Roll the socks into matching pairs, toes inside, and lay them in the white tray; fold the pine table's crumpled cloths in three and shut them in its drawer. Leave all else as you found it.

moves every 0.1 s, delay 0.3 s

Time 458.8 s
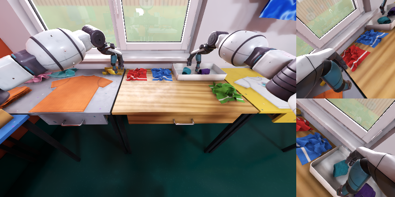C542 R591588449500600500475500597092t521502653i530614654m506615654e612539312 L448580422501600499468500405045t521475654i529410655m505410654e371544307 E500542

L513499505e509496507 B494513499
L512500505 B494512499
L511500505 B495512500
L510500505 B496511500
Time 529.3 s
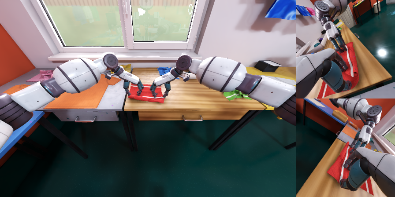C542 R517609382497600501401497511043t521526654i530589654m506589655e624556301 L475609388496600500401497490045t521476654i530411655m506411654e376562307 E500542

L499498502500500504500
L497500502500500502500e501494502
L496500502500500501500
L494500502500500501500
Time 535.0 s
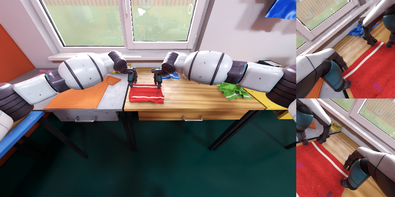C542 R517608411499600503479497598036t521530653i530586654m506586654e613544310 L470607414501600503472503404036t521470653i530414654m506413655e377558309 E500542

hold
hold
hold
R500501500 L500501500
R500503500 L500503500
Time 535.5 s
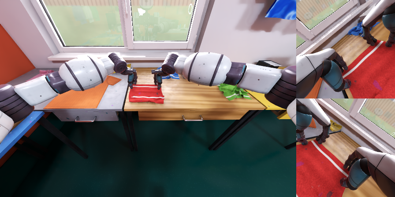C542 R517609411499600503479497598036t521530653i530586654m506586654e613545310 L470608414501600503472503404036t521470653i530414654m506413655e377558308 E500542

R500503500 L500504500
R500503500 L500504500
R500504500 L500504500
hold
L500504501
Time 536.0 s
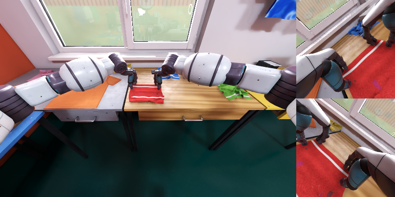C542 R517610411499600503479497598036t521530653i530586654m506586654e613545311 L470609414501600503472503404036t521470653i530414654m506413655e377559309 E500542

hold
hold
Rt500501500i500499500m500499500 Lt500499500i500501500m500502499
Rt500505500i500496500m500495500 Lt500496500i500504500m500506499
R500504501 L500505500m500505500
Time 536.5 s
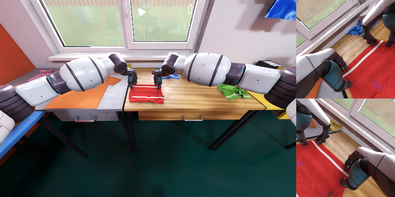C542 R517610411499600503479497598035t521530653i530586654m506586654e613545311 L470609414501600502472503404036t521470653i530414654m506413655e377559309 E500542

Ri500496500m500495500 Li500504500m500504500
R500505501t500504500i500496500m500495500 Lt501496500i500504500m500504500
Rt500504500i500496500m500495500 L500504502t501496500i500504500m500505500
Rt500504500i500496500m500495500 Lt501495500i500504500
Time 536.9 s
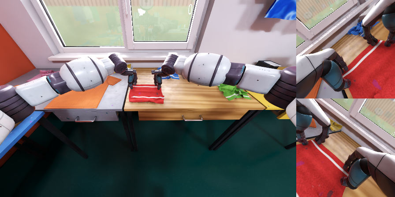C542 R517610411499600503479497598027t521534653i530582654m506581654e613545311 L470609414501600502472503404030t521468653i530418654m506419654e377559309 E500542

Rt500505500i500496500m500495500 L500505502t500495500i500504500m500504500
R501504501t500505500i500496500m500495500 L500505501t500495500i500504500m500505500
Rt500505500i500496500m500495500 Lt500494500i500505500
Rt500505500i500496500m500495500 Lt500493500i500505500m500505500
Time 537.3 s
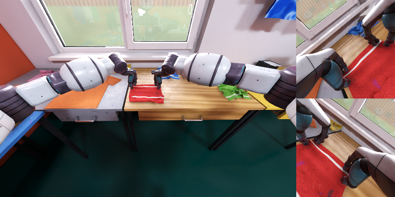C542 R517610411499600503479497598019t521537653i530577654m506575654e613545311 L470609414501600502472502404023t521466653i530423654m506424654e377559309 E500542

Rt500505500i500496500m500495500 Lt501493499i500505500m500505500
Rt500506500i500496500m500495500 Lt501492499i500505500m500505500
Rt500506500i500495500m500495500 L500504501t501493499i500505500m500505500
Rt500506500i500495500m500495500 L500504501i500505500m500505500
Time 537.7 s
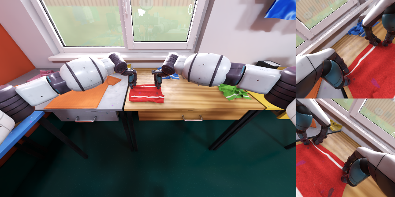C542 R517610411499600503479497598009t521542654i530573654m506570654e613545311 L470609414501600502472502404014t521463654i530428655m506429654e377559309 E500542

Rt500506500i500495500m500495500 Lt500495500i500506500m500505500
Rt500506500i500495500m500496500 L500505501t500495500i500506500m500505500
Rt500507500i500495500 Lt500494500i500506499
R500505501t501507498i500497499m500498499 Lt500493500
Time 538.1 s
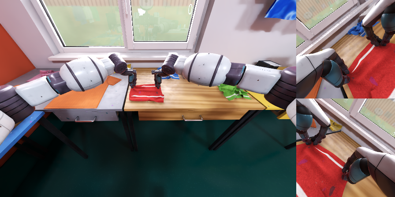C542 R517610411499600503479497598000t521547654i530567655m506564655e613545311 L470609414501600503472503404002t521457653i530433655m506435655e377559309 E500542

Rt502517494i500490496m500495497 Lt501494498i500506498
Rt503526490i499484493m501492496 Lt502484495i499511496m500506497
Rt503527489i499482493m501492496 L499505502t503475491i499517493m500509495
R500504501 Lt503472489i499518492m501509495
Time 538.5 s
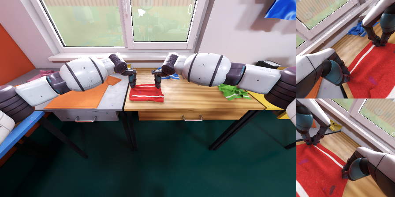C542 R517610411499600503479497598000t521551654i530565655m506561654e613545311 L470609414501600503472503404000t521455655i530437655m506437656e377559309 E500542

Lt503472490
hold
Ri496484493 Lm500507496
hold
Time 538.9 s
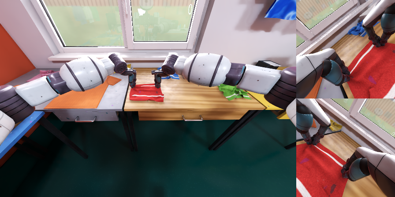C542 R517610411499600503479497598000t521553654i533563655m506559654e613545311 L470609414501600503472503404000t521454654i530437655m507440654e377559309 E500542

L500505501
hold
hold
hold
hold
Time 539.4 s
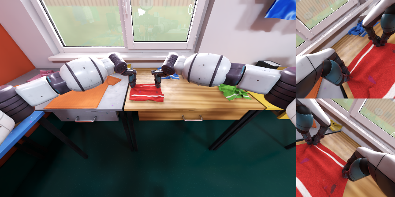C542 R517610411499600503479496598000t520553653i529564655m506560654e613545311 L470609414501600503472503404000t521454654i529437655m506440654e377559309 E500542

hold
hold
hold
hold
hold
L500504501
hold
L500505501
hold
hold
hold
hold
hold
hold
hold
hold
hold
hold
hold
L500504501
hold
L500505501
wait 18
R501500501 L500501500
R501496501 L500497500
R500491500 L500491500
R500485498 L500485498
R500482496 L499482496
R500481495 L499482495
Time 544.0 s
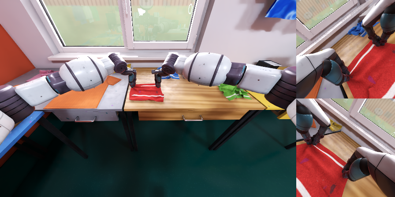C542 R517609411499600503479497598000t520553653i529564655m506560654e613545310 L470608413501600503472503404000t521453654i529437655m506440654e377559308 E500542

R500481494t501498500i502501500m500505501e504488498 L500482494
R500481493m499505501 L501482493
R501483492t501498500i501501500m499505501 L500482492
R500485491t500499499 L500484492e495490498
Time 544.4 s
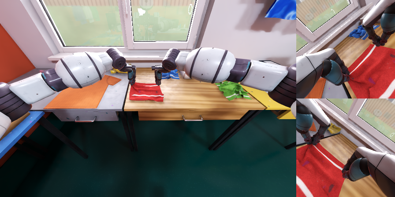C542 R517600409499600503479496598000t520552654i529564655m506560654e615541310 L470600412501600503472503404000t521453654i529437655m506440654e375556308 E500542

R499489492t501501499 L501489492
R500493495t501506498i500496499m500498499 L500493494
R500497497t503520493i499487495m501493497
Ri499487494m501493496 L500498500
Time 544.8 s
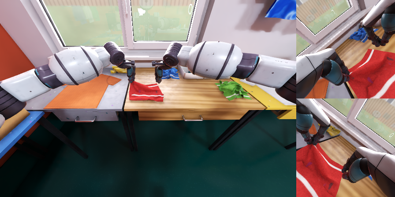C542 R517594406499600504479496598000t520550653i530566655m505565655e616538309 L470594409501600503472503404000t521453654i529437655m506440654e374553307 E500542

Rt502507498i500495498m501498499
Rt501501499i500499499m500501500
Rt501499500i500499500
hold
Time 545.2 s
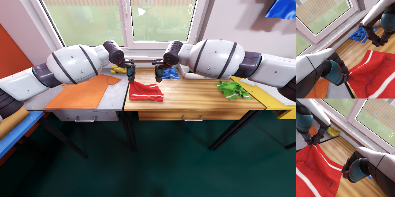C542 R517593405499600503479497598000t520554652i530565655m506563654e617537308 L470593407501600503472503404000t521453654i529437655m506440654e373552307 E500542

R500501501
R498502504499497500500t500494500i500505500m500506500
R495505508499493500500t500481501i501517502m500514501
R493506510500492500500t501474501i501525501m500526501
R494507509500492500500t501478500i500521500m500520500
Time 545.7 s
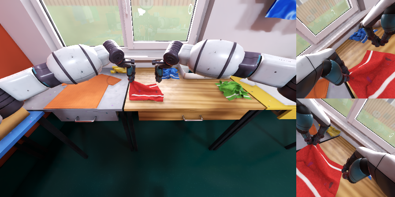C542 R516593405499600503478497598000t520551652i531566655m505565654e617538309 L470593408501600503472503404000t521453654i529437655m506440654e373552307 E500542

R495507508500493500500i499512498m500513499
R495507508500493500500
R495507508500493500500t500499500i499501499
R495507507499494500500e493500504
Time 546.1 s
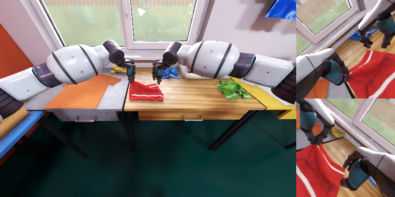C542 R514596409499600502467498594044t521525653i531591656m505589654e614540310 L470593407501600503472503404000t521453654i529437655m506440654e373552307 E500542

R497508506499495500500i500499500
R497507505500496500500i500499500
R498508503500496500500
R497508503500497500500
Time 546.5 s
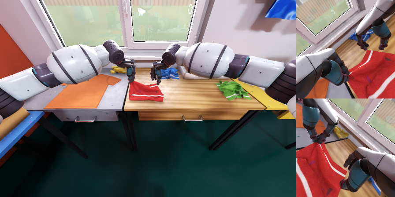C542 R512599412499600501458499591047t521524653i530592655m505591654e611541312 L470593408501600503472503404000t521453654i529437655m506440654e373552307 E500542

R498509502500498500500
R499509501
R500508501
R500508500 L500500500
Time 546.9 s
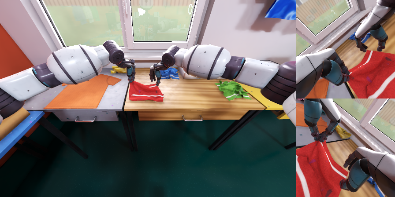C542 R511602413499600501455499589047t521524653i530591655m505591654e610542313 L470593408501600503472503404000t521453654i529437655m506440654e373552307 E500542

R500509500
R500510500
R500511500
R500510500
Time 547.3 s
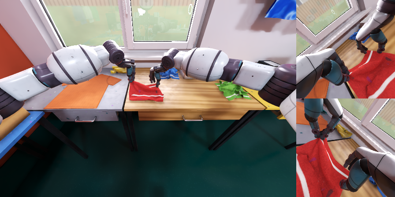C542 R511606414499600501454499589047t521524653i530591655m505591654e609545313 L470593408501600503472503404000t521453654i529437655m506440654e373552307 E500542

R500506500
hold
Rt501501501
hold
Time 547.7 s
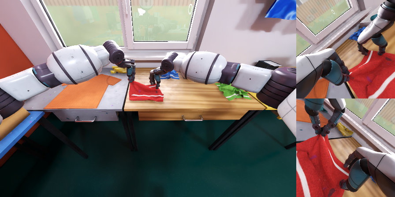C542 R511610414499600501454499589047t521524653i530591655m505591654e609547313 L470593408501600503472503404000t521453654i529437655m506440654e373552307 E500542

R500501500
R500502500t501501500
R500504500
hold
hold
R500504500
R500505500
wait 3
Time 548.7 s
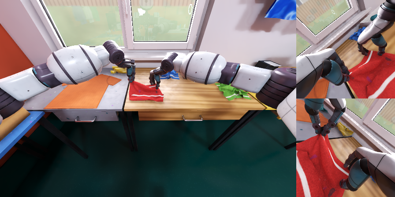C542 R511610414500600500454500589046t521525653i530591655m505591654e609547313 L470593408501600503472503404000t521453654i529437655m506440654e373552307 E500542

Rt502500500
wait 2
Rt501504500i500496500m500497501
Rt501505500i500495500m500496500
Ri500495500m500495500
Rt501505500i500495500m500495500
Ri500495500m500495500
Rt501505500i500495500m500495500
Rt501505500i500495500m500495500
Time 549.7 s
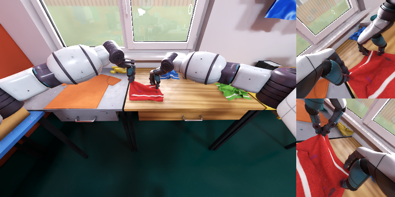C542 R511610414500600500454500589039t521527653i530586655m505587654e609547313 L470593408501600503472503404000t521453654i529437655m506440654e373552307 E500542

Rt500506500i500495500m500495500
Rt500506500i500494500m500495500
Rt500506500i500494500m500495500
Rt501507500i500494500m500495500
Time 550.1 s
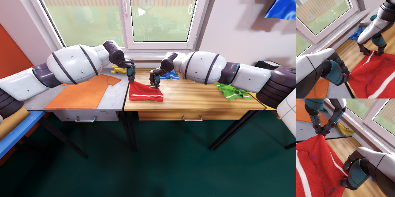C542 R511610413500600500454500589030t521530654i530580655m505580654e609547313 L470593408501600503472503404000t521453654i529437655m506440654e373552307 E500542

Rt501507500i500494500m500495500
Rt501508500i500494500m500495500
Rt501508499i500494500m500495500
Rt501508499i500493500m500495500
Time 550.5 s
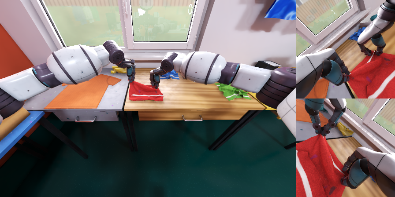C542 R511610413500600500454500589018t521535654i530572655m505574654e609547313 L470593408501600503472503404000t521453654i529437655m506440654e373552307 E500542

Rt501508499i500493499m500495500
Ri500494499m500494500
Rt500501500m500494500
Rt500502499i500498499m501499499
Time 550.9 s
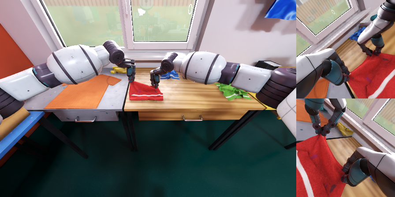C542 R511610414500600500454499589004t521542654i530565656m505568655e609547313 L470593408501600503472503404000t521453654i529437655m506440654e373552307 E500542

Rt501512497i499491497m501497498
Rt502521493i499485494m501495497
Rt503528490i498481492m500492497
R500506501m500493497
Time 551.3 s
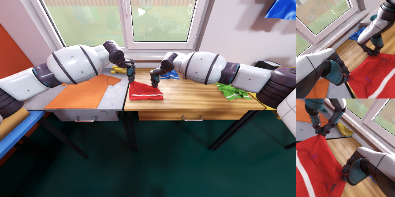C542 R511610414500600501454499589000t521544653i530563655m506563654e609547313 L470593408501600503472503404000t521453654i529437655m506440654e373552307 E500542

hold
R501505501i493486494
Rt504527490
hold
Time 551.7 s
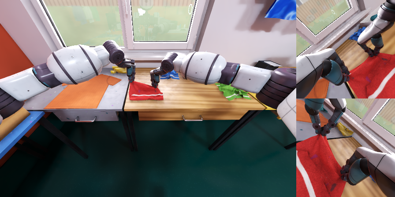C542 R511610414499600501454499589000t520545653i536558653m505560653e609547313 L470593408501600503472503404000t521453654i529437655m506440654e373552307 E500542

Rt504527490i492488494
Rm501494497
R501505500i495484493
Ri502481492
hold
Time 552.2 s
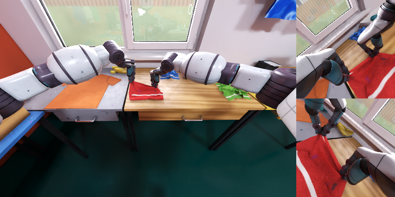C542 R511610414499600501454499589000t518547653i530561655m505562654e609547313 L470593408501600503472503404000t521453654i529437655m506440654e373552307 E500542

R501506500
hold
R501506500
hold
